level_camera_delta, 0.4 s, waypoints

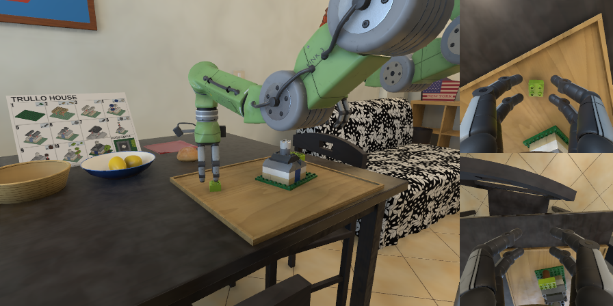R 387 152 1000, 0 100 0, 54 0 -84, 45, tips 18 -30 146, 18 30 147, -18 30 146, -18 -30 147. L -61 245 700, 0 100 0, -11 0 99, 45, tips 19 30 147, 18 -30 146, -18 -30 146, -18 30 147. Base. Camera 303, 0 26 97, 100 1 0

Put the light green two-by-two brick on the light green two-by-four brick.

R500500500500500500499t500500500i500500500m500500500r500500500 L500531500500500500499t500500500i500500500m500500500r500500500
